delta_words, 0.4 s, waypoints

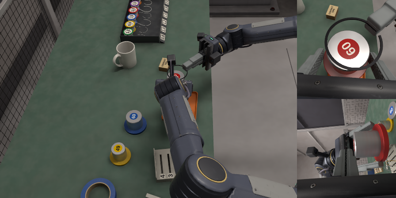R 71 710 705, -80 0 -60, 0 100 0, 1. L 31 769 677, 10 70 71, 99 0 -14, 85. Camera 938, -6 78 63, 100 8 0

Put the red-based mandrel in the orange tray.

R left 4 near 2 tipaway 0 close 1 L up 2 tipaway 0 close 10
